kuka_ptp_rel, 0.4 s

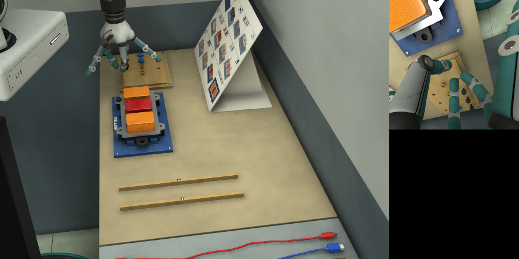R joints -74 44 112 -3 25 -49, 197 450 96, 2 -2 -100, -58 81 -3, 23, tips 0 -20 146, 110 -36 132, 11 16 147, -12 16 146, -113 -37 129. Torso joints 858. Base. Camera 802 -985 901, -21 80 -57, 97 23 -3

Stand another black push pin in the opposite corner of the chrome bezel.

PTP_REL {A1 -3.39, A2 9.67, A3 -18.18, A4 4.23, A5 10.64, A6 -0.83}
GRIP(23.5)
